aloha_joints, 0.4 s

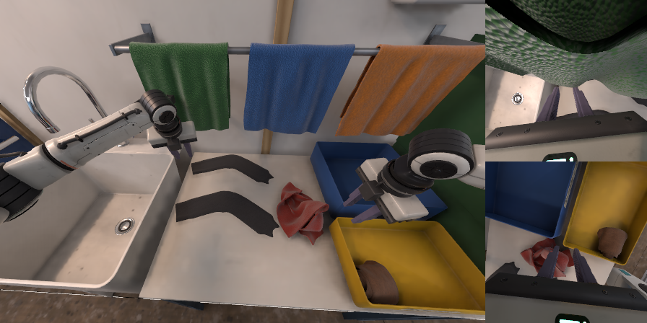R joints 81 75 -84 131 77 -87 140, 374 -313 936, 15 -6 -99, -98 -10 -15, 36. L joints 71 36 -68 91 53 -90 64, 602 222 944, 38 11 -92, 28 -96 0, 34. Torso joints 387. Base. Head 0 45. Camera 152 0 1358, 71 0 -71, 0 -100 0
[1.242, 0.630, -1.191, 1.582, 0.934, -1.578, 1.122, 0.26, 1.407, 1.308, -1.469, 2.283, 1.343, -1.516, 2.451, 0.29, 0.387, 0.000, 0.000, 0.000, 0.000, 0.787]

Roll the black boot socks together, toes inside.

[1.194, 0.634, -1.214, 1.588, 0.861, -1.511, 1.146, 0.28, 1.463, 0.949, -1.520, 2.140, 1.273, -1.625, 2.415, 0.28, 0.385, 0.000, 0.000, 0.000, 0.002, 0.787]
